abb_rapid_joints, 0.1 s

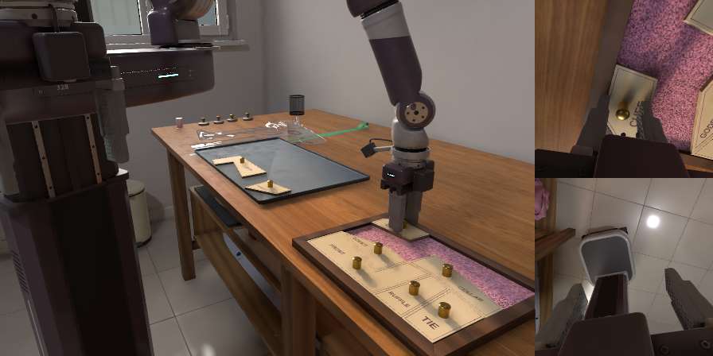R joints -3 6 26 131 0 17 4, 304 -173 276, 0 0 -100, 0 -100 0, 94. L joints 26 61 39 57 -1 22 -44, 445 381 32, 0 1 -100, -32 -95 -1, 35. Torso joints 852. Base. Camera 671 -324 380, -59 73 -34, 78 62 -3
T_ROB_R: MoveAbsJ [-3.5,5.8,26.5,130.7,0.0,17.1,3.5], vmax, fine, tool0;
T_ROB_R: g_MoveTo 94.0;
T_ROB_L: MoveAbsJ [26.3,60.5,39.2,57.2,-1.3,22.5,-43.7], vmax, fine, tool0;
T_ROB_L: g_MoveTo 34.6;
Set_torso [851.6];
Set_base [0.0,0.0,0.0];

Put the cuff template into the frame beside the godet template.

T_ROB_L: MoveAbsJ [26.3,60.6,39.2,57.1,-1.4,22.5,-43.7], vmax, fine, tool0;
T_ROB_L: g_MoveTo 36.5;
Set_base [0.1,0.0,0.0];
